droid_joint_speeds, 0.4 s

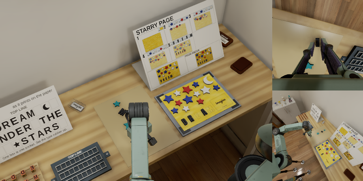R joints -77 102 77 114 75 97 139, 636 136 890, 0 2 -100, -2 100 2, 20. Torso joints 586. Base. Camera 112 531 2147, 48 -36 -80, -65 -76 -5

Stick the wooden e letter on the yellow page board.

[0.00, -0.05, 0.07, 0.03, 0.06, -0.04, -0.01, 0.84, 0.000, 0.000, 0.000, 0.000]
